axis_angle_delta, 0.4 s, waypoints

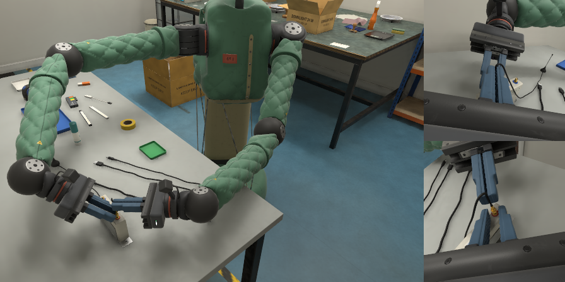R 934 -450 91, 8 81 -58, 99 -10 0, 15. L 936 -429 124, -10 -99 -5, -99 10 0, 2. Camera 1476 -252 689, -82 8 -57, 8 100 2

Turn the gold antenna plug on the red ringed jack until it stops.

right position: 0.5 0.3 0.0; rotation: 0.00 0.00 1.00 26.0; gripper: 0.0
left position: 0.0 0.0 0.0; rotation: -0.50 0.38 -0.78 0.1; gripper: 0.3
